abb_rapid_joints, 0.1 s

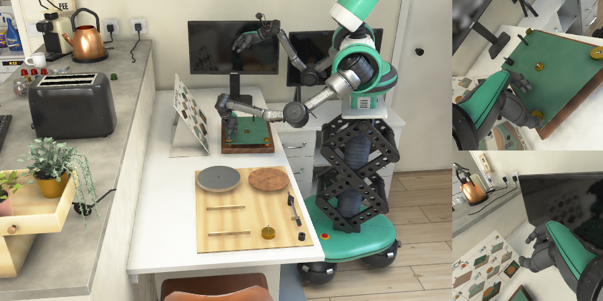R joints 41 16 -8 116 7 -91 79, 601 -200 383, 59 50 -63, 65 -76 1, 20, tips 14 23 124, 15 71 126, 7 44 74, -10 40 66, -22 39 59. L joints 53 20 -34 58 71 -86 -78, 563 136 77, 2 3 -100, 7 100 4, 65, tips 16 4 124, 24 -75 125, 6 -76 126, -10 -40 66, -21 -39 60. Torso joints 265. Base. Camera 184 1952 1034, 19 -85 -49, -98 -21 -2
T_ROB_R: MoveAbsJ [41.5,15.6,-8.0,116.4,7.2,-90.9,79.3], vmax, fine, tool0;
T_ROB_R: g_MoveTo 19.5;
T_ROB_R: Set_thumb [14.5,22.7,124.4];
T_ROB_R: Set_index [14.8,70.6,125.6];
T_ROB_R: Set_middle [6.6,43.9,73.9];
T_ROB_R: Set_ring [-9.8,40.2,66.0];
T_ROB_R: Set_little [-21.7,39.3,59.2];
T_ROB_L: MoveAbsJ [53.1,20.1,-34.2,58.4,71.5,-85.8,-78.5], vmax, fine, tool0;
T_ROB_L: g_MoveTo 64.7;
T_ROB_L: Set_thumb [16.4,4.3,123.9];
T_ROB_L: Set_index [24.3,-75.2,125.1];
T_ROB_L: Set_middle [6.1,-75.7,125.7];
T_ROB_L: Set_ring [-9.9,-40.0,66.0];
T_ROB_L: Set_little [-21.2,-38.7,59.8];
Set_torso [265.4];
Set_base [0.0,0.0,0.0];

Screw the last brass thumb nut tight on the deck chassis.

T_ROB_R: MoveAbsJ [42.0,15.4,-8.3,115.7,7.1,-90.7,79.3], vmax, fine, tool0;
T_ROB_R: g_MoveTo 19.8;
T_ROB_R: Set_thumb [14.6,22.8,124.4];
T_ROB_R: Set_index [14.7,70.3,125.5];
T_ROB_R: Set_middle [6.6,44.0,74.1];
T_ROB_R: Set_ring [-9.9,40.3,65.3];
T_ROB_R: Set_little [-21.3,39.3,58.6];
T_ROB_L: MoveAbsJ [49.9,21.3,-32.7,58.7,73.5,-85.1,-80.9], vmax, fine, tool0;
T_ROB_L: g_MoveTo 44.8;
T_ROB_L: Set_thumb [16.4,-17.7,125.9];
T_ROB_L: Set_index [24.4,-74.9,125.1];
T_ROB_L: Set_middle [6.0,-75.7,125.7];
T_ROB_L: Set_ring [-10.0,-40.1,65.2];
T_ROB_L: Set_little [-20.9,-38.6,59.9];
Set_torso [264.5];
Set_base [0.1,0.0,0.0];
